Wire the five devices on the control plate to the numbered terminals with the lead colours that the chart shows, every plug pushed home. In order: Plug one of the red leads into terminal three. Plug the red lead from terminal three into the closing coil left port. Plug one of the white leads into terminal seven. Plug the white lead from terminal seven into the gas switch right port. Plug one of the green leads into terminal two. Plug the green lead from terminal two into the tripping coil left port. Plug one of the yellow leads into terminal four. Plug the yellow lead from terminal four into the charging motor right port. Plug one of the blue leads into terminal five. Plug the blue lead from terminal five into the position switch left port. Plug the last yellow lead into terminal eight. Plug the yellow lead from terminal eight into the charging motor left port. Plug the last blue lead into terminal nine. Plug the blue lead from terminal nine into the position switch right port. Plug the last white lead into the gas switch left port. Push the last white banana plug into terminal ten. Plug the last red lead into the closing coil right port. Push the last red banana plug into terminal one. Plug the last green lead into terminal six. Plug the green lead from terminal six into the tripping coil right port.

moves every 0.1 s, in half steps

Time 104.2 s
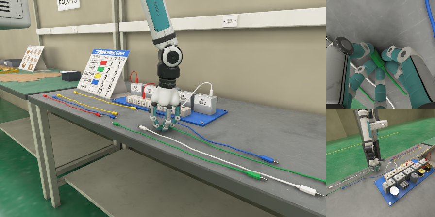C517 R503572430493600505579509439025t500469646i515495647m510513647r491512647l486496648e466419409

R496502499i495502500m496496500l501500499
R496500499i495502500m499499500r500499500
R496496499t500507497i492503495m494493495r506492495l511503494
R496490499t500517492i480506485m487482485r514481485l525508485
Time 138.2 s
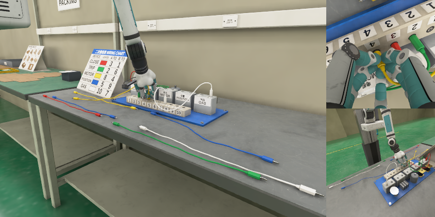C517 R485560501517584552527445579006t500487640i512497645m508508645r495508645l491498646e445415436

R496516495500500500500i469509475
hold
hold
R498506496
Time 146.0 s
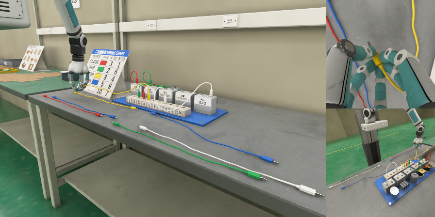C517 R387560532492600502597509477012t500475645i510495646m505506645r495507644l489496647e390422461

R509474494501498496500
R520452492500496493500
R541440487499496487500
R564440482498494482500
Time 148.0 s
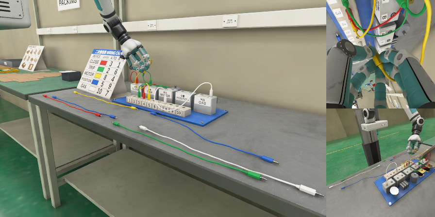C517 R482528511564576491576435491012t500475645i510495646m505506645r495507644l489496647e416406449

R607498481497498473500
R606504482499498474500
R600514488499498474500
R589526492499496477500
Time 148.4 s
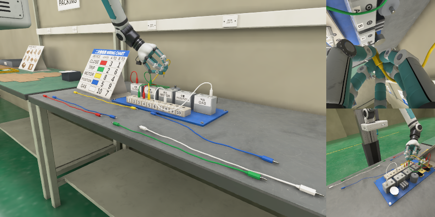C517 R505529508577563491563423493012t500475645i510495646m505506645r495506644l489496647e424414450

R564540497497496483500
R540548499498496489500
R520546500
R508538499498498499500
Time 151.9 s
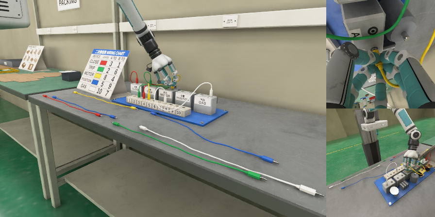C517 R513547508554584495584446492005t500485640i510497646m506506645r495508644l489499647e437428448

hold
hold
hold
R499522492
R500520493
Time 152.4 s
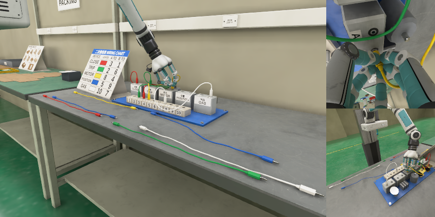C517 R513547508554584495584446492005t500486640i510497645m505506645r496508645l489500647e437428448

R501520491
R501524491
R501528491
R501530491
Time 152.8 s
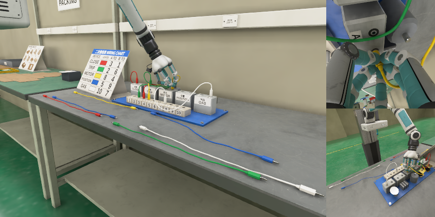C517 R514548508554584495584446492005t500486640i510497645m505506645r496508645l489500647e437428448

hold
R500522493
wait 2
R501510496t500509496i472509477m482476476r516476478l531506475
R501502496t500503501i485504489m491489489r507488490l517501488
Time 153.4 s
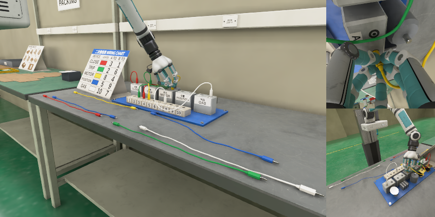C517 R514548508553584495584446492006t500485640i510497646m506506645r496508645l489500647e437429448

R500500497t500496505i503499498m502504498r496503499l498496497
R500500497t500494506i509497501m506510501r493509502l492494500
R500498497t500493506i510496501r493508502l491493500
R500494497t500495504i507498502l492495501
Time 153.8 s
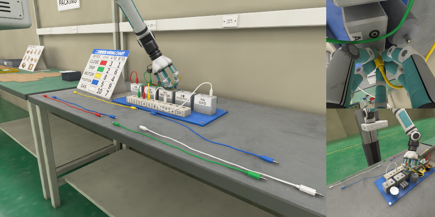C517 R514548508553584494584446492021t500479646i517494646m510514646r490515646l483495646e437428448

R495486497t500499502i503499501m502503501l497499501
R492480497t500499499i502499500m502503500r499502500l498500500
R486468500t500497499i505498500m504505500r497504500l496499500
R481456499500498500500t500495499i506498500m504506500r496505500l495499500
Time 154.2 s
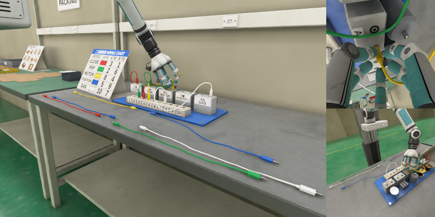C517 R512544508554584494584446492029t500477647i521493646m513518646r487518646l478493646e436424447

R476454495493486503500r497504500
R473456493488472506500
R471462489484466508500
R467466484484466508500
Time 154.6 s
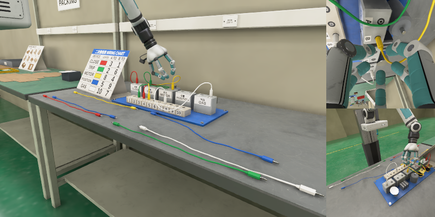C517 R506535508551586497585449511038t500473647i526491646m516522646r484522646l474492647e433413445

R465472480484466508500
R463474476484466508500
R461480475483466510500
R461482475483466510500
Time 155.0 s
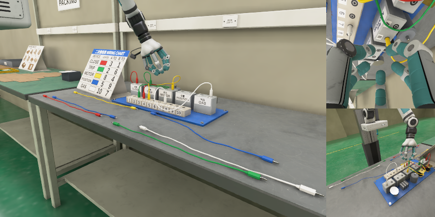C517 R498530503547589499582457539038t500473647i526491647m516522646r484522646l474492647e429403441

R462486470484466508500
R462490468484466508500
R462492468484466508500
R460494469486466510500
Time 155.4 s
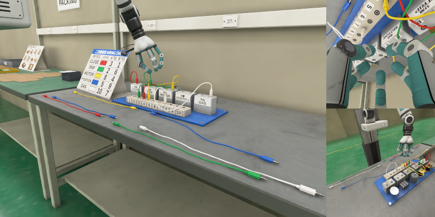C517 R489528497541591500571468563038t500473647i526491647m516522646r484522646l474492647e427396438

R462496468487466508500
R463498466487466508500
R463500466487464508500
R462504468487464508500
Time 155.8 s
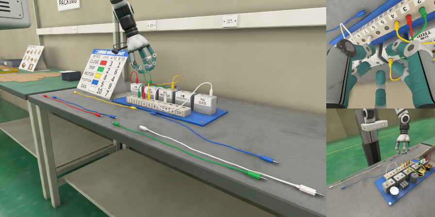C517 R481528491536593501553479582038t500473647i526491647m516522646r484522646l474492647e424391434

R463504466487464508500
R463506466487464508500
R463508466487466508500
R463510466487466508500
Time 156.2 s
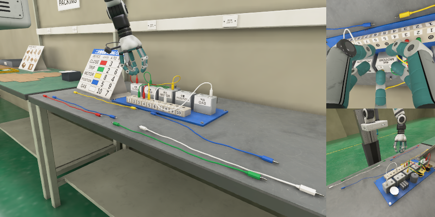C517 R472529484531595501530490595038t500473647i526491647m516522646r484522646l474492647e422387432

R464512467489464509500
R464514467489464509500
R466516466490464507500
R466518466490464507500
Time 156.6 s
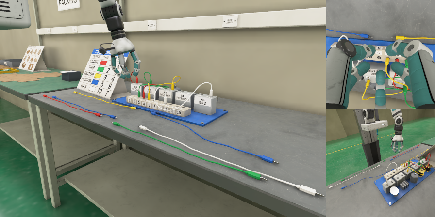C517 R464533478525597500503499600038t500473647i526491647m516522646r484522646l474492647e421385431

R466520466489464509500
R466522468490464510500
R466524468491464509500
R470526469491464509500
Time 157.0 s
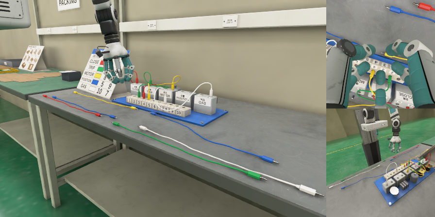C517 R457538471519598499476506597038t500473647i526491647m516522646r484522646l474492647e421386431

R470530469491462509500
R472534470491462509500
R474538474491464509500
R477540477493464510500
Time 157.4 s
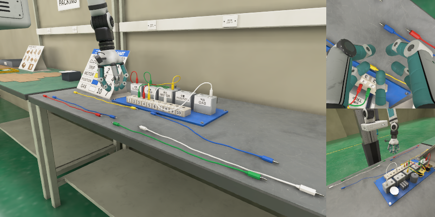C517 R450545465513599496449510586038t500473647i526491647m516522646r484522646l474492647e422389434

R481544479493464510500
R484548481494464508500
R489550487497464508500
R494548491498466506500
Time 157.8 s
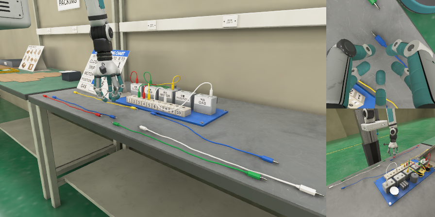C517 R447556462508600495427509568038t500473647i526491647m516522646r484522646l474492647e426396438

R499528494499480504500
R500508497
R500498497500500500500
hold
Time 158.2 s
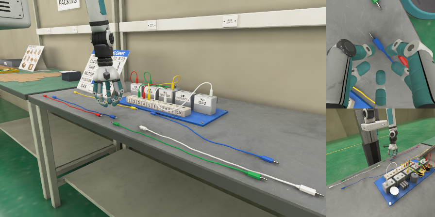C517 R446560462507600495421508561038t500473647i526491647m516522646r484522646l474492647e427399440

hold
R506528495
R511554491
R509558491
